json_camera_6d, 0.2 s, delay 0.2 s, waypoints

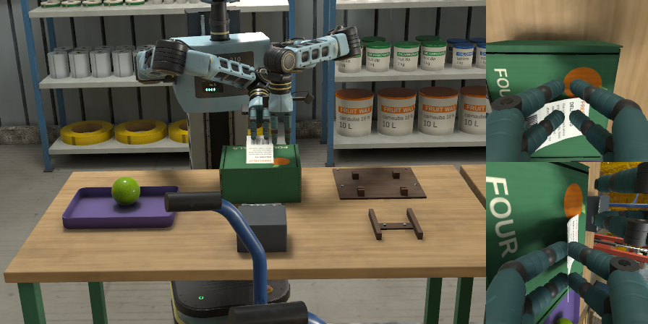R 49 -71 1944, 0 81 -58, -3 -58 -81, 0, tips 19 -5 130, 19 7 130, -19 7 130, -19 -5 130. L 106 -66 1878, 3 94 34, -2 34 -94, 4, tips 19 10 131, 19 -10 131, -19 -10 131, -19 10 131. Base. Camera 792, -3 -93 -36
{"right": {"position": [0.049, -0.071, 1.944], "rotation": [0.999, -0.019, -0.027, -0.033, -0.581, -0.813], "gripper": 0.000, "thumb": [0.019, -0.005, 0.130], "index": [0.019, 0.007, 0.130], "middle": [-0.019, 0.007, 0.130], "ring": [-0.019, -0.005, 0.130]}, "left": {"position": [0.106, -0.066, 1.878], "rotation": [0.999, -0.023, -0.035, -0.025, 0.344, -0.939], "gripper": 0.004, "thumb": [0.019, 0.010, 0.131], "index": [0.019, -0.010, 0.131], "middle": [-0.019, -0.010, 0.131], "ring": [-0.019, 0.010, 0.131]}, "base": [0.000, 0.000, 0.000]}

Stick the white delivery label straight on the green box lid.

{"right": {"position": [0.048, -0.065, 1.948], "rotation": [0.999, -0.017, -0.032, -0.036, -0.576, -0.817], "gripper": 0.000, "thumb": [0.019, 0.002, 0.127], "index": [0.019, -0.008, 0.121], "middle": [-0.019, -0.008, 0.122], "ring": [-0.019, 0.005, 0.125]}, "left": {"position": [0.047, -0.029, 1.872], "rotation": [0.999, -0.019, -0.034, -0.025, 0.337, -0.941], "gripper": 0.004, "thumb": [0.019, 0.010, 0.131], "index": [0.019, -0.010, 0.131], "middle": [-0.019, -0.011, 0.131], "ring": [-0.019, 0.010, 0.131]}, "base": [0.000, 0.000, 0.000]}
